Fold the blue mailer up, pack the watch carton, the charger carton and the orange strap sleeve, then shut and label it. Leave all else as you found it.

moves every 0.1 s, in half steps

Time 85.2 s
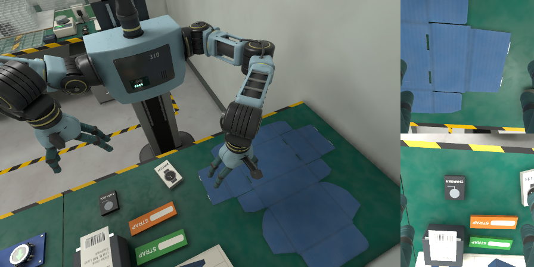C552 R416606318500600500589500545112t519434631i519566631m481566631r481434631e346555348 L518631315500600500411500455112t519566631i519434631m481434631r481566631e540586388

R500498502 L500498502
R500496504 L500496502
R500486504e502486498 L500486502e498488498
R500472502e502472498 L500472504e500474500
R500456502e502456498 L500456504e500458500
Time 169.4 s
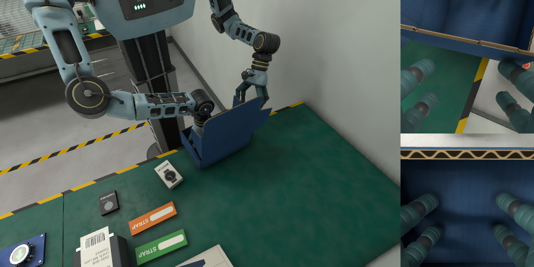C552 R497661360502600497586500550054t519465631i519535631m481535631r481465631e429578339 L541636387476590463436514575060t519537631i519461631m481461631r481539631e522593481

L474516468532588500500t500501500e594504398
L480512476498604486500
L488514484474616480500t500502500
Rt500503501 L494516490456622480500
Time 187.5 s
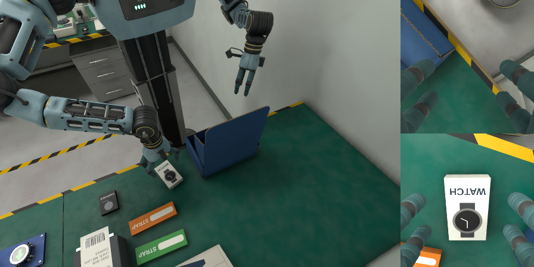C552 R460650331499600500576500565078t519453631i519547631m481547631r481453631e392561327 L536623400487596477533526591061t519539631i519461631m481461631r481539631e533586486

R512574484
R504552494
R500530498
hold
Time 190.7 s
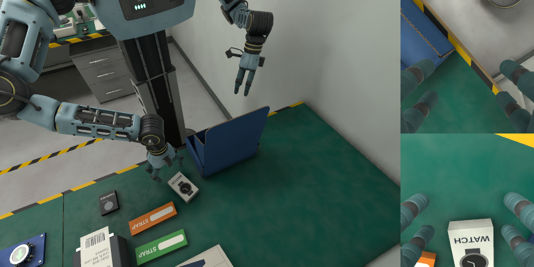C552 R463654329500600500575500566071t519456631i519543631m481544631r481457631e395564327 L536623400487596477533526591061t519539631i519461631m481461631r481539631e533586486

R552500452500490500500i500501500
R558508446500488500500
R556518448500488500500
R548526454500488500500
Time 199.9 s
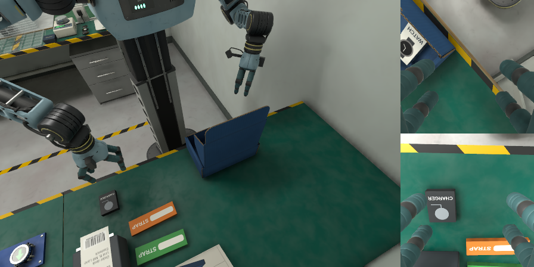C552 R418634318501600500591499542076t519454631i519546631m481546631r481454631e358538342 L536623400486596477533526591061t519539631i519461631m481461631r481539631e533586486

R432562458
R464538478
R486514494
hold
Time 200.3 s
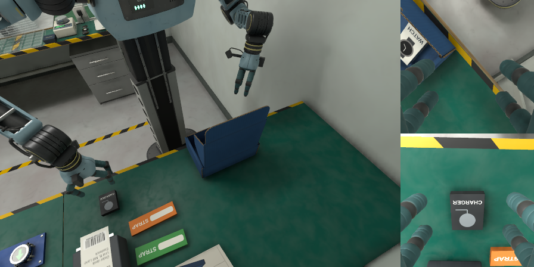C552 R409642312500600500591500542076t519454631i519546631m481546631r481454631e357539342 L536623399487596478533526591061t519539631i519461631m481461631r481539631e533586486

hold
hold
hold
hold
R504498504
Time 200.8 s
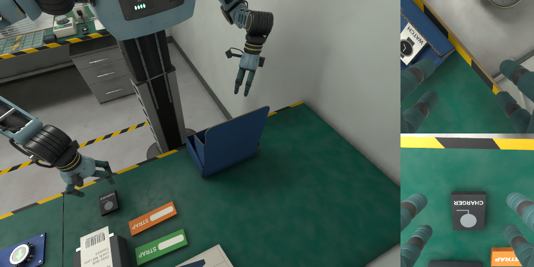C552 R409642312500600500591500542076t519454631i519546631m481546631r481454631e357539342 L536623399487596477533526591061t519539631i519461631m481461631r481539631e533586486

hold
hold
hold
hold
R508524482
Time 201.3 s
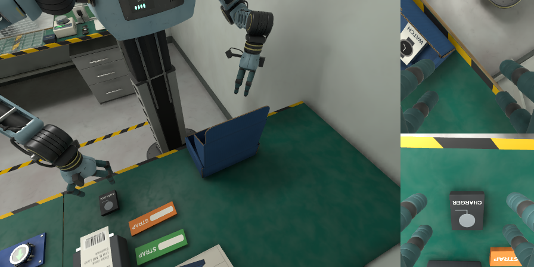C552 R410642312500600500591500542076t519454631i519546631m481546631r481454631e358539342 L536623400487596477533526591061t519539631i519461631m481461631r481539631e533586486

R518548462
R522574454
R520586460e556550460
R512580474
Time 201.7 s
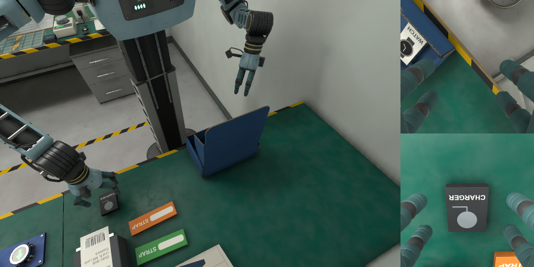C552 R412652306500600501591500542076t519454631i519546631m481546631r481454631e364546337 L536623399487596477533526591061t519539631i519461631m481461631r481539631e533586486

R506564486
R502540496
hold
hold
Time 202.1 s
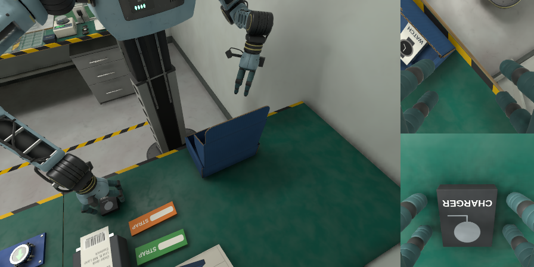C552 R413660304500600500591500542076t519454631i519546631m481546631r481454631e369550334 L536623400487596477533526591061t519539631i519461631m481461631r481539631e533586486

Rt500507500i500494500m500494500r500506500
Rt500513500i500488500m500488500r500512500
Rt500513500i500488500r500512500
Rt500502500i500494500m500493500r500507500
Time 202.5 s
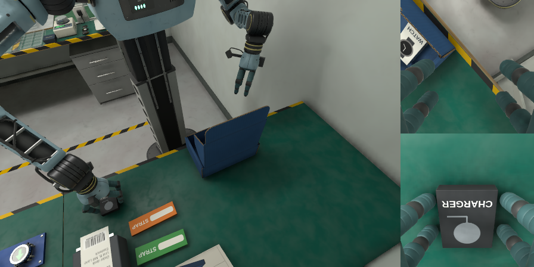C552 R413661304500600500591500542057t519464631i519537631m481538631r481463631e369550334 L536623400486596477533526591061t519539631i519461631m481461631r481539631e533586486

Rt500505499i500493499m500493499r500508499
Rt500511498i500484497m500484497r500516497
Rt500518497i500474494m500475494r500525494
Rm500475494r500525494
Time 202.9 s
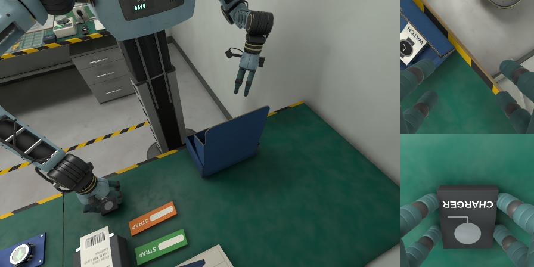C552 R413661304500600500591500542050t519468630i519534631m481533631r481468631e369550334 L536623400487596477533526591061t519539631i519461631m481461631r481539631e533586486

Ri500475494
Ri500476494m500477494r500522494
Rt500514497i500478495m500478495r500521495
Rt500513497i500479495m500479495r500520495
Rt500512498r500520496
Rm500480496r500519496
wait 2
R502464504500516500500
R504428508500534500500
R514388524500546500500
R526370544500552500500
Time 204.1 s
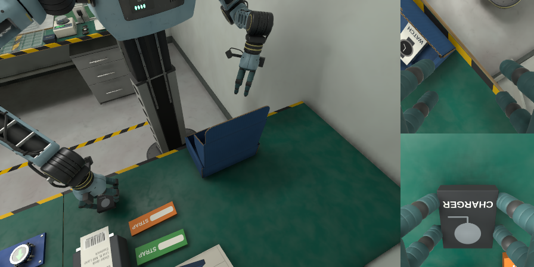C552 R414652305500600500596500529050t519468630i519534631m481533631r481467631e365546336 L536623399486597478533526591061t519539631i519461631m481461631r481539631e533586486

R544372574500554500500
R560392598502554500500
R572424620502554500500
R582452634502554500500
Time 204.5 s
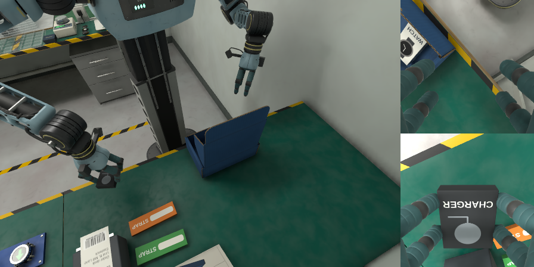C552 R422634319500600499600500499050t519468630i519534631m481533631r481467631e360540340 L536623400487596477533526591061t519539631i519461631m481461631r481539631e533586486

R590476640502554500500
R598488640502554500500e560548456
R606496634502554500500
R614496628500554498500
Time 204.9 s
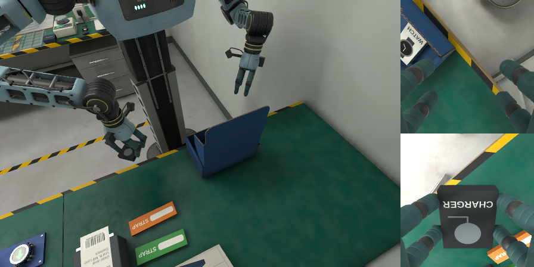C552 R438631340499600500595500469050t519468630i519534631m481533631r481467631e368547334 L536623400487597477533526591061t519539631i519461631m481461631r481539631e533586486

R622498618500554498500
R630498610500554498500
R638498596500554498500
R646498586500554498500e668580498
